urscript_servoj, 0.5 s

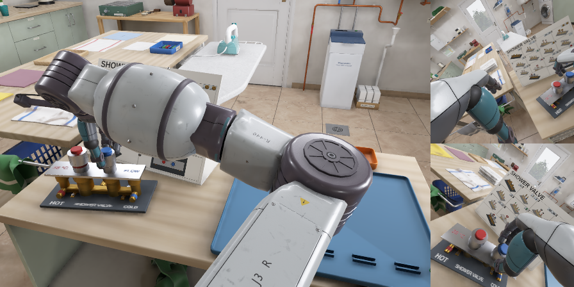R joints 129 27 -79 109 61 -90 72, 742 61 133, 0 0 -100, 99 13 0, 43, tips 22 27 153, 34 90 155, 9 89 154. L joints 133 67 -57 113 81 -98 42, 673 349 315, 0 0 -100, -100 0 0, 119, tips 21 14 152, 30 -130 154, 6 -130 154. Torso joints 274. Camera 165 -341 547, 84 19 -51, 22 -98 -1
servoj([2.2503, 0.4748, -1.3723, 1.9073, 1.0603, -1.5778, 1.2535]) # right
rq_move(164) # right
set_thumb([0.022, 0.027, 0.153]) # right
set_index([0.034, 0.090, 0.155]) # right
set_middle([0.009, 0.089, 0.154]) # right
servoj([2.3131, 1.1646, -1.0009, 1.9756, 1.4075, -1.7109, 0.7403]) # left
rq_move(0) # left
set_thumb([0.021, 0.014, 0.152]) # left
set_index([0.030, -0.130, 0.154]) # left
set_middle([0.006, -0.130, 0.154]) # left
set_torso([0.274])

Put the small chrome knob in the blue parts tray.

servoj([2.2413, 0.4764, -1.3755, 1.9109, 1.0499, -1.5726, 1.2569]) # right
rq_move(172) # right
set_thumb([0.022, 0.029, 0.153]) # right
set_index([0.034, 0.086, 0.155]) # right
set_middle([0.009, 0.086, 0.154]) # right
